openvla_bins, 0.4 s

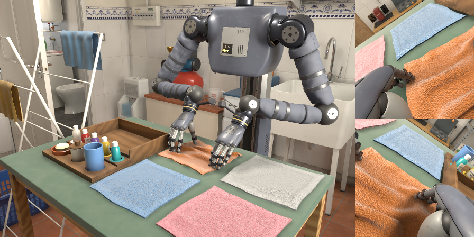R 35 110 1222, 9 97 21, -65 22 -73, 96, tips 16 -10 123, 21 103 125, 5 110 124, -12 109 121, -28 100 105. L 159 148 1109, -11 92 38, 65 -22 73, 96, tips 16 11 123, 21 -103 125, 4 -106 125, -13 -103 122, -28 -103 103. Base. Camera 507, -1 -95 -32

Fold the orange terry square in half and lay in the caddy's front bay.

128 128 128 128 128 128 255 128 136 131 128 126 129 127 122 130 128 125 129 128 128 128 128 128 128 128 128 128 255 128 125 129 128 128 128 128 129 128 128 128 128 128 128 128 128 128 128
